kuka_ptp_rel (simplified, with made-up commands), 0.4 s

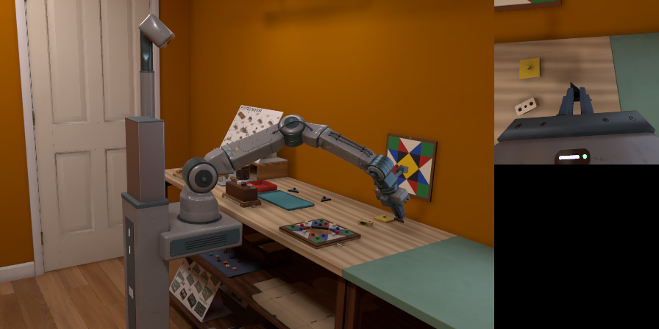R joints 13 62 -57 72 88 65 93, 657 -413 84, 57 2 -82, 4 -100 0, 12. Torso joints 472. Base. Camera -696 -1499 604, 53 82 -21, 85 -53 2

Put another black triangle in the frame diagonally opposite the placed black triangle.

PTP_REL {A1 2.06, A2 -3.97, A3 1.51, A4 5.68, A5 -4.25, A6 10.03, A7 -18.70}
GRIP(0.0)
